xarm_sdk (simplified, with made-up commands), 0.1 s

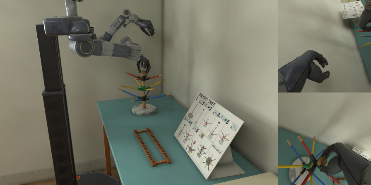R 464 190 303, 0 0 -100, 97 -26 0, 25, tips 14 26 125, 24 67 125, 6 67 125, -10 43 56, -22 42 51. L 565 411 533, 56 16 -82, -53 82 -20, 18, tips 15 -30 124, 24 -64 126, 6 -64 125, -10 -40 66, -21 -39 60. Base. Camera 158 -1484 718, 15 94 -32, 99 -17 -3
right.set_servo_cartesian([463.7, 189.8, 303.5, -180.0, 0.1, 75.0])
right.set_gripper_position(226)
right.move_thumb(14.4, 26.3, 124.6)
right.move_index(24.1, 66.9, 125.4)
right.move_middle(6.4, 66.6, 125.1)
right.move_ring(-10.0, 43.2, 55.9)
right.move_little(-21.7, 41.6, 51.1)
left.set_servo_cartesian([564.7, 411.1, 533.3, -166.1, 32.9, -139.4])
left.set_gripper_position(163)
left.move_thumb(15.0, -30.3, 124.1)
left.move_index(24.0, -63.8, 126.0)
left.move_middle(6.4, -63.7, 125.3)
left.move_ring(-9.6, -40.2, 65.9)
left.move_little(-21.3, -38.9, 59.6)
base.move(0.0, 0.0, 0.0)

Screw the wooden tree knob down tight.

right.set_servo_cartesian([464.6, 188.7, 303.7, -179.9, 0.2, 75.2])
right.set_gripper_position(96)
right.move_thumb(16.1, 39.8, 121.5)
right.move_index(23.0, 60.9, 124.0)
right.move_middle(6.2, 61.1, 123.3)
right.move_ring(-10.3, 42.7, 56.0)
right.move_little(-21.0, 40.8, 52.0)
left.set_servo_cartesian([564.8, 410.1, 533.5, -166.1, 32.9, -139.4])
left.set_gripper_position(166)
left.move_thumb(14.9, -30.3, 124.1)
left.move_index(24.0, -64.6, 125.9)
left.move_middle(6.4, -63.6, 125.3)
left.move_ring(-9.7, -40.0, 65.4)
left.move_little(-20.8, -39.4, 59.8)
base.move(0.1, 0.0, 0.0)
